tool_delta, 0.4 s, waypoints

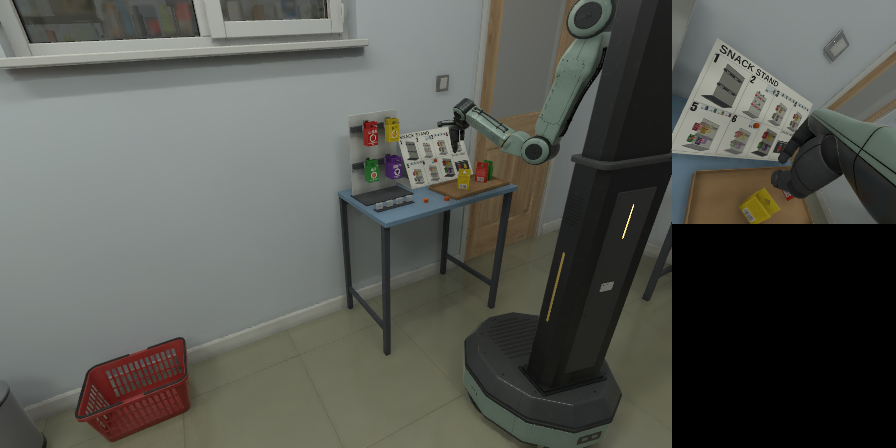R 547 397 1626, 11 97 21, 17 -22 96, 5, tips 20 39 149, 21 73 150, 8 52 89, -13 49 80. Base. Camera 622, -3 43 90, 100 8 0

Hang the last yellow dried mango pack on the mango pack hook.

R449510529516500550499t500500500i500500500m499500500r500500501
